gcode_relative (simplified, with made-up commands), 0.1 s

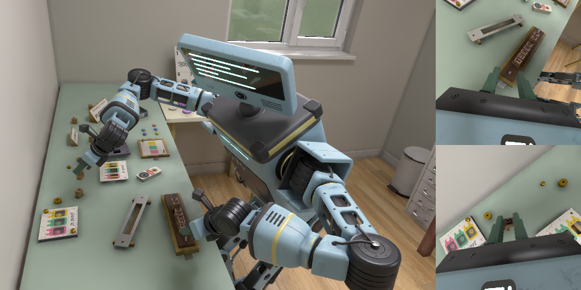R 613 -288 101, 50 -41 -77, -62 -78 1, 21. L 390 143 112, 15 -70 -70, -98 -21 0, 38. Base. Camera 754 797 803, -48 -73 -48, -86 49 10

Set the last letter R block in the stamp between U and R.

T1 G91 G1 X-17.8 Y20.5 Z0.7 A0.1 B-0.3 C8.7 S14.7
